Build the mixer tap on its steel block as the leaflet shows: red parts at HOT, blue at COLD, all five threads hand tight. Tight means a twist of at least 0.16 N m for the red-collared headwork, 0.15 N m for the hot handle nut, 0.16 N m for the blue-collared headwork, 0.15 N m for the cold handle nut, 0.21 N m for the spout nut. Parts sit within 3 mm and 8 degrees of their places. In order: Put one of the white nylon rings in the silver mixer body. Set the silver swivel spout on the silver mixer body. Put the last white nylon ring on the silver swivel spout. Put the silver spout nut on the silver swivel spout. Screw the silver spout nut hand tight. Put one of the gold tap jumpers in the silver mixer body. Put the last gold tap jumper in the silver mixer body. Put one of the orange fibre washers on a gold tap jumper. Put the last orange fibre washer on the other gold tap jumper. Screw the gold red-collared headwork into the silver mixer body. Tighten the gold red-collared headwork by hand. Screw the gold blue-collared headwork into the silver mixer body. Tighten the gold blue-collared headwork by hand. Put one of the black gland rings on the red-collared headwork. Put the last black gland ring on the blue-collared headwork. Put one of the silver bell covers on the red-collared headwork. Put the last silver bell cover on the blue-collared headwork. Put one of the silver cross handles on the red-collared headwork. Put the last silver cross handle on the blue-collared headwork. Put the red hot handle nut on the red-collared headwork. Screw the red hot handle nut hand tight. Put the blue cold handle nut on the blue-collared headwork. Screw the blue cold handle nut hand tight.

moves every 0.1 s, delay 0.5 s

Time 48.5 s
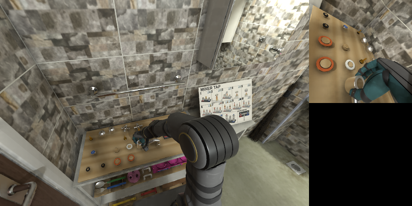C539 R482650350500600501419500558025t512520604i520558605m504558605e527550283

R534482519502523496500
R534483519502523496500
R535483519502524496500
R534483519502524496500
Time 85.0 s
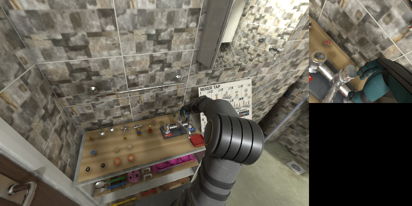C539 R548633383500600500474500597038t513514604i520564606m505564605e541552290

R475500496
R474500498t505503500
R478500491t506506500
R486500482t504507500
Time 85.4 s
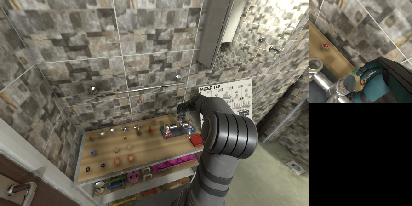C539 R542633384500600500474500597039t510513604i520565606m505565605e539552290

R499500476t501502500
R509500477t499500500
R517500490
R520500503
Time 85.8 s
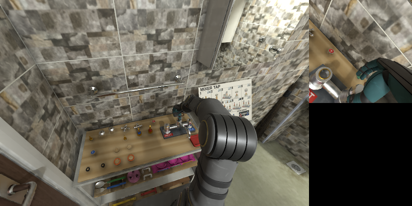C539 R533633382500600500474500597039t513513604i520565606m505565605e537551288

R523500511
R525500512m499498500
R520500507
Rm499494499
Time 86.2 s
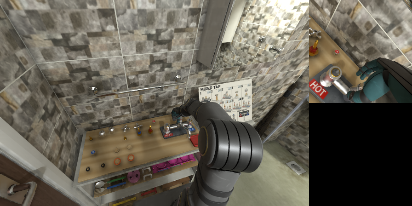C539 R535633375500600500474500597038t513514604i520565606m505565605e535550282

R506500501
Ri499496499m500497499
Ri498495499
Ri498494499m500498500
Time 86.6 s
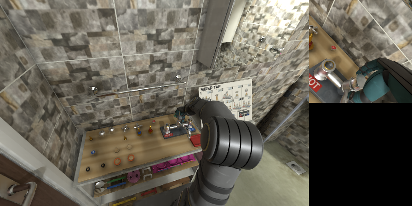C539 R542633378500600500473500596041t513514604i521568606m506568606e538551285

hold
Ri499493499
Ri499492499
R507500499m500500501
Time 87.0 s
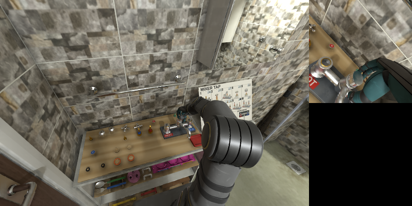C539 R543633379500600500474500596040t513514604i521569605m505564605e538551286

R515500497i499492500m500501500
R519500503i499491500
R516500513i499490499
R505500522i499490499m500501500e511507517
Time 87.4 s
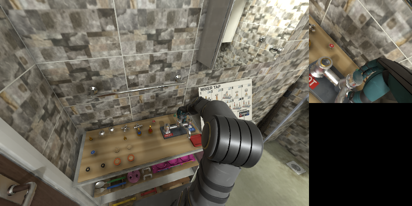C539 R543633379500600500474500596039t513514604i520568605m505563605e538551286

R493500525i500499500
R484500516i501505501
R480500502
R479500492i501504500
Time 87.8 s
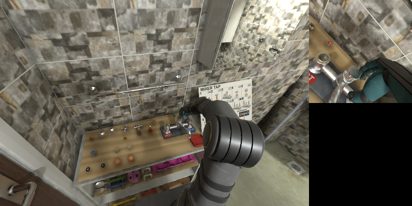C539 R548633380500600500474500597036t513514604i519562605m505564605e540551287

R478500490i500502500
R476500494
R474500498
R476500495t505505500
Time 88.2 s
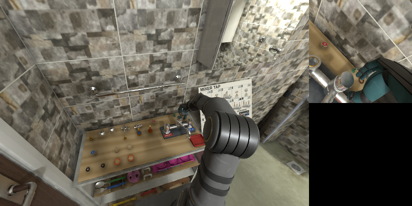C539 R543633385500600500474500597038t512513604i520564605m505565605e541553291

R483500486t505507500
R494500478t502503500
R505500475t500501500
R515500484t499499500
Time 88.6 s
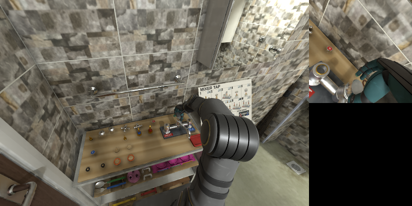C539 R537633383500600500474500597043t510509604i520565605m505565605e538552289

R519500499
R522500509t499499500
R525500512
R528500508
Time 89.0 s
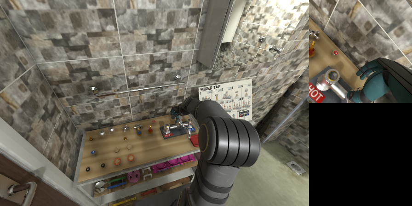C539 R534633376500600500474500597038t514514604i520565605m505565605e536550284

R529500502m499495499
R525500505m499495499
R519501514i499494500m500498500
R506501522i499493499m500500501
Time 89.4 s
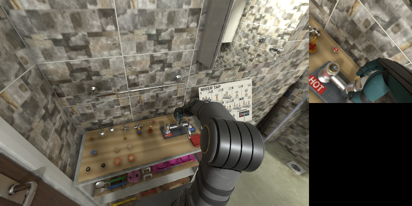C539 R540633378500600500473500596041t513514604i520565605m506569606e538550285

R493500525i500498499m500501500
R484500516m500501500
R480500502i500501500
R479500493
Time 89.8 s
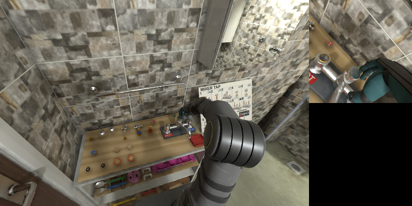C539 R548633380500600500474500597039t513513604i520567606m505564605e540552287

R478500490
R476499494
R473500498t505503500
R476500495
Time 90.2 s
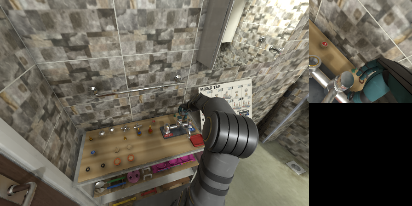C539 R544633385500600500474500597039t513513604i520564605m505565605e540553291

R483500486t505507500
R494500478t501503500
R506499475t499500500
R515500484
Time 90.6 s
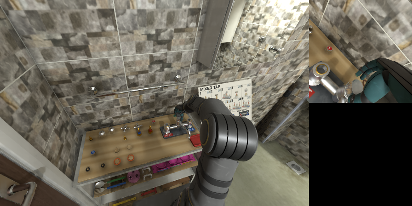C539 R537633383500600500474500597044t510508604i520565605m505565605e538552289

R520500499
R522501509
R525500512
R528500508m499496499
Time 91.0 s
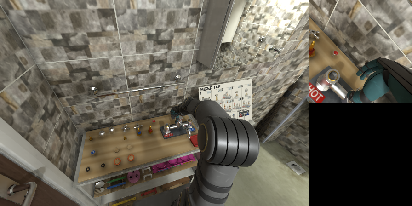C539 R533633377500600500474500597038t514514604i520565605m505565605e535550284

R528500502
R525500505i499497500m499495499
R519501514i499494500m500498500
R506501522i499493500m500500501
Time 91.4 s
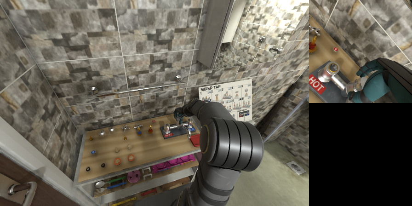C539 R541633378500600500473500596041t513514604i520566605m506569606e537550285

R493501525i500498500
R484500516m500501500
R481499502i500501500
R484500494
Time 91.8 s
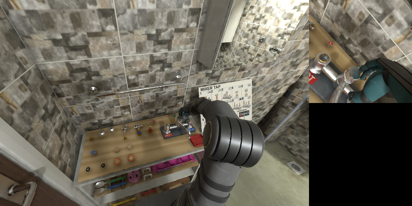C539 R548633380500600500474500597039t513513604i520566605m505564605e540552287

R490500493
hold
hold
Rt505501501
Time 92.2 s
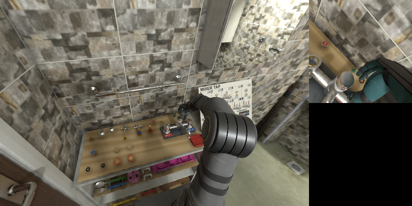C539 R544633385500600500474500597038t513513604i520564605m505565605e540553291

hold
R497500500t506502501
R490500498t506502500
R483500497t506503500
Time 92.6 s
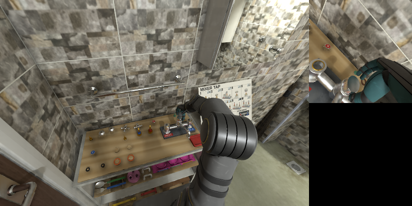C539 R542633384500600500474500597039t509513604i520565605m505565605e539552290

R477500499t505505500
R475500499
R480499491t504508499
R488500481t499503499
R500500475t497499500
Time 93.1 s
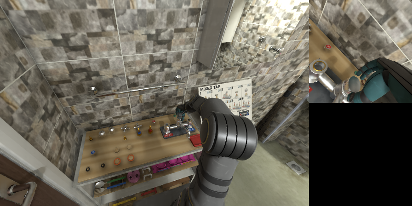C539 R540633383500600500474500597042t512510605i520565605m505565605e538552289

R510500478
R518500492
R521500505t499499500
R523500511
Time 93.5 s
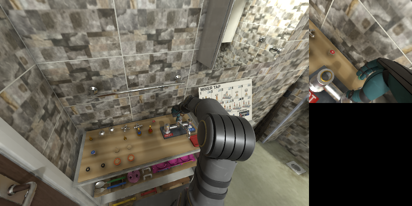C539 R533633381500600500474500597036t516516605i520565605m505565605e536551286

R527500510
R529500505m498496500
R528500503m499494499
R523501510m499495499
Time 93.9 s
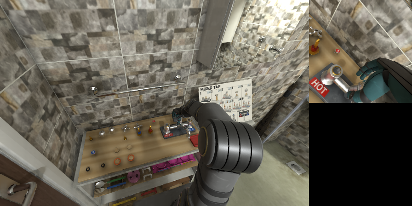C539 R536633376500600500474500596039t513514605i520565605m506567605e536550283

R513501518i499493500m500499500
R499500524m500501500
R488500522i500499500
R482500509
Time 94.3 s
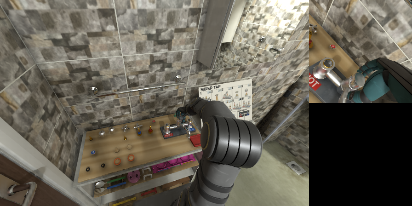C539 R544633378500600500473500596042t513514605i521570605m505566606e538551286

R481500496i500501500
R484500486
R488500483500495500500
R493500487500477500500
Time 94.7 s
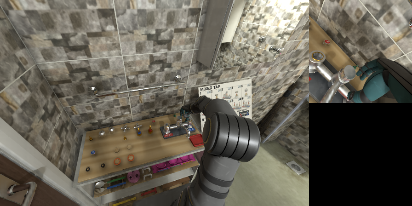C539 R547634384500600500474500596038t513514605i520564605m505564605e540553291

R497500493499457500500
R500500498500442501500
R500499501500436501500
R501499501500434501500
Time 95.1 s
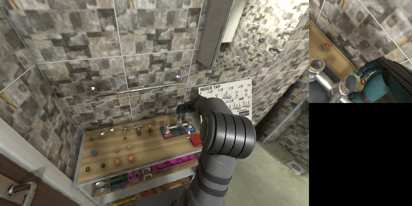C539 R541634382500600500473500596039t512513605i520565605m505565605e538552289

R502500501500438501500e528533540
R502500500500457501500
R502500500500477501500
hold
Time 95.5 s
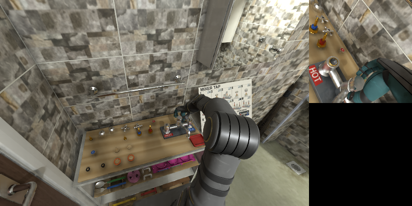C539 R540634380501600499433501574039t513513605i520565605m505565605e545556295

hold
R500500500
Rt500501500i500499500
Rt500505500i500495500m500496500
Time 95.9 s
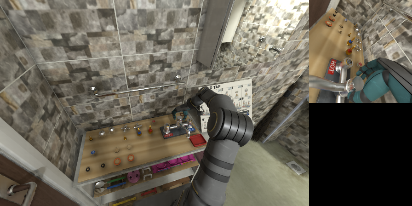C539 R540634381500600500402500521039t513513605i520565605m505565605e552564305

R500500500
Rt500505500i500495500m500496500
Rt500505500i500495500m500496500
Rt500505500i500495500m500496500
Rt500500499i500499500m501500500
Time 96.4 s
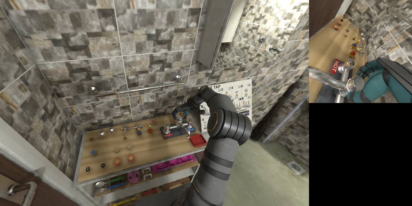C539 R540634380500600500401500517034t513515605i520562605m505563605e552564306

Rt501510498i499495499m500496499
Rt502521494i498490497m500491497
Rt502527491i498486496m499488496
Rm500488495
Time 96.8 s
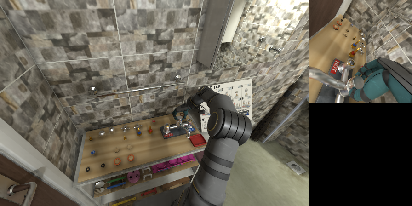C539 R540634380500600500401500517028t513519605i520559606m505560605e552564306

R500500500500502500500t502526491i498485496m500487495
R500499500500505500500t502518495i498489497m500491497
R500499500500511500500
R500500500500517500500
R500500500500525500500
R500500501500531500500
R501500501500536500500
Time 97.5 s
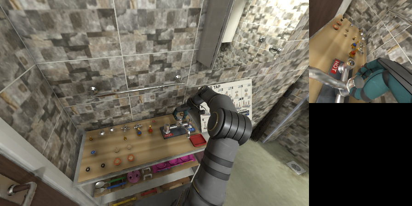C539 R540634380500600500402500519024t513521604i520558605m505559605e552564305

R501499500500538500500
R501499500500535500500
R501499500500530500500
R501500500500525500500t502520494m500491497
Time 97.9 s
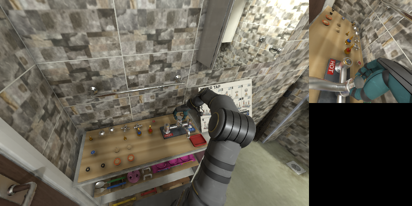C539 R540634380500600500412500547025t513521604i520558605m505559605e550560301

R501500500500522500500t502519494
R501499500500521500500t502520494
R501499500500521500500t502522492i498487496m500489496
R501499500500522500500t503525491i498486496m500488496
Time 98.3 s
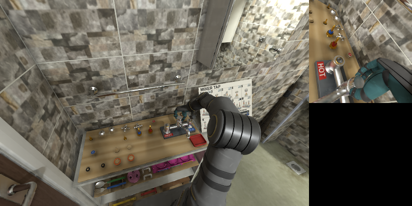C539 R540634380500600500433500574025t513521604i520558605m505559605e545555294

R501499500500522500500t503526490i498485495m500487495
R500499501500522500500t502522493i498487496m500489496
R500500501500521499500t503524492i498486496m500488496
R501500500500521499500t502522493i498487496m500489496
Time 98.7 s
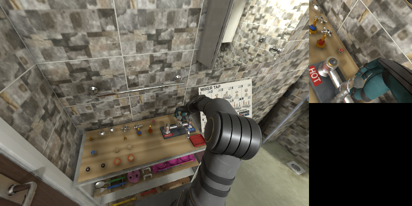C539 R540634380500600500456500590024t513521604i520558605m505559605e541553290

R501500500500521499500t502518494i498489497m500491497
R501500500500522500500
R501500500500522500500t503521494i498488497m500490497
R500500500500522500500t503523492i498486496m500489496
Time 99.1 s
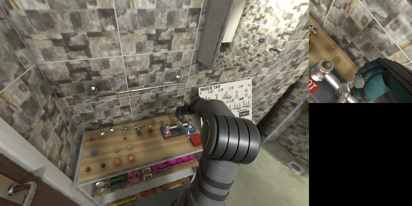C539 R540634380500600500477500597024t513521604i521558605m505559605e538551287

R500500500500522500500t503526490i497485495m500487495
R500500500500522500500t503526491
R501499500500522500500t504525491
R501499500500522500500t505525491
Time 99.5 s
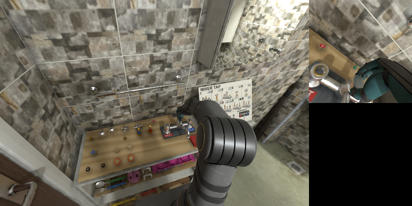C539 R541634380500600500504500600024t513521604i521558605m505559605e534550285

R501499500500522500500
R501500500500522500500
R501499500500522500500t507526491
R502499500500523500500
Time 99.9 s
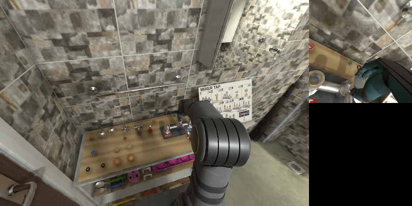C539 R540634380500600500525500597024t511522604i521558605m505559605e531550285

R502499500500523500500
R501499500500520500500
R501499500500515500500
R501499500500511500500t509526490
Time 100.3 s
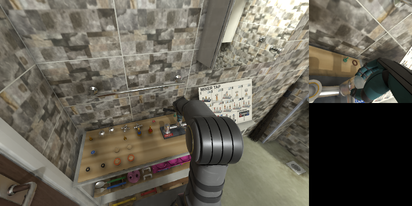C539 R540634380500600500548500588024t510521604i521557605m505559605e529551286

R501499500500509500500
R501499500500508500500
R501499500500508500500t511527490
R500499500500508500500
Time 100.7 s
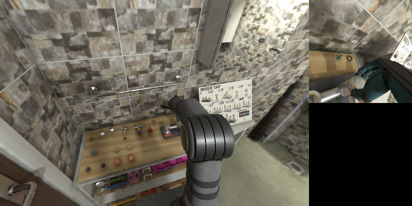C539 R540634380500600500566500575024t509521604i521557605m506558605e527552289

R500499500500508500500
R500499500500508500500
R500499500500508500500t512527490
R500499500500508500500
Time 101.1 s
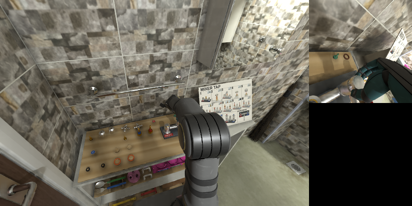C539 R540634380500600500572500569024t509521604i521557605m506558605e526552290

R500499500500508500500
R500500500500508500500t513527490
R500500500500508500500
R500499500500508500500t514527490
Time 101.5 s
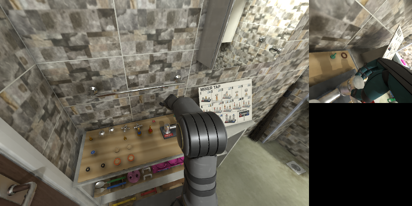C539 R540634380500600500578500563024t509521604i521557605m506558605e525553291

R500499500500508500500
R500500500500499500500
Rt515527489
hold
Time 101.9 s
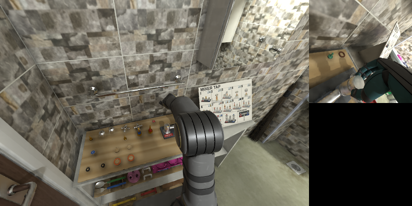C539 R540634380500600500583500556024t509521604i521557605m506558605e524553292

hold
hold
R500499501t511521493i497488497m499490496
Rt504507499i499496499m500497499
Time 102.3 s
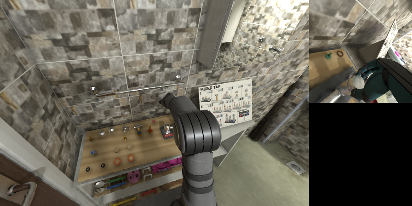C539 R540634380500600500583500555024t510521604i521557605m506558605e524553293

R500498501t500499500i500501500m500501500
Rt500499500i500501500m500501500
R500497500t501499500i500502500m500502500
R500496500t501498500i500502500m500502500
R500494500t502494500i500506500m500505500
R500491500t502492500i500506500m500506500
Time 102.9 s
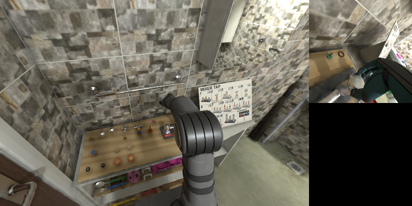C539 R540634380500600500583500556025t510521604i521558605m506559605e524553292

R501486500t502495500i499504500m500504500
R501483500m500501500
R501486501t501500500
R500492501
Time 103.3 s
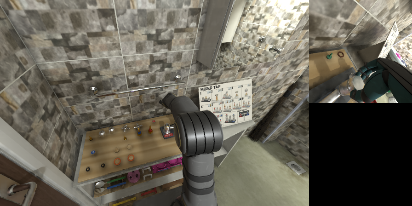C539 R540633380500600500583500556030t510518604i521561605m506561605e524553292

hold
hold
Rt500501500
hold
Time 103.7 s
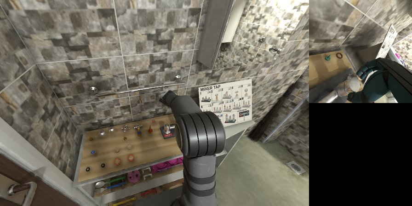C539 R540628380500600501583500556041t512512604i520566605m506566605e525552290

Rt501500500i500501500
Rt500495501i499507501m499492497
Rt500486501i496515501m498478483
Rt500480499i495520499m499473467
Rt501482498i495516497m501481463
Rt500489498i496508498m501492475
hold
